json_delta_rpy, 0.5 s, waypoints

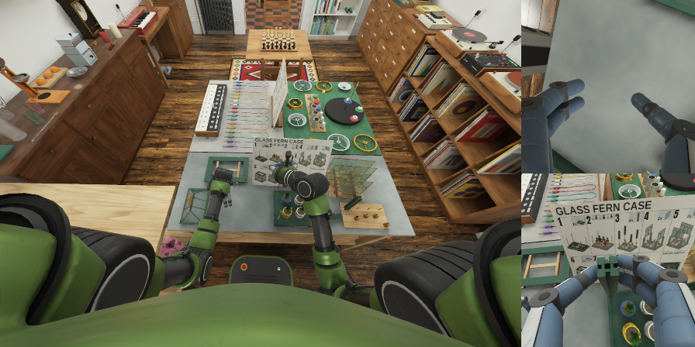R 510 -70 332, 76 0 -65, 1 -100 2, 17, tips 0 -17 145, 12 17 146, -12 17 146. L 447 205 67, -33 -1 -94, 89 34 -31, 55, tips 0 36 145, 12 -36 147, -12 -36 146. Base. Camera 100 4 951, 51 3 -86, 5 -100 0

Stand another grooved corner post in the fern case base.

{"right": {"position": {"x": -1.1, "y": 0.2, "z": -118.6}, "grip": 0.01, "thumb": {"thumb_x": 0.0, "thumb_y": 11.3, "thumb_z": -4.1}, "index": {"index_x": 0.0, "index_y": -10.5, "index_z": -3.7}, "middle": {"middle_x": 0.0, "middle_y": -11.6, "middle_z": -4.0}}, "left": {"position": {"x": -0.1, "y": -0.2, "z": 0.1}, "thumb": {"thumb_x": 0.0, "thumb_y": 0.2, "thumb_z": 0.0}, "index": {"index_x": 0.0, "index_y": -0.3, "index_z": 0.0}, "middle": {"middle_x": 0.0, "middle_y": 0.1, "middle_z": 0.1}}, "base": {"forward": 0.0, "left": 0.1, "turn_left": 0.0}}
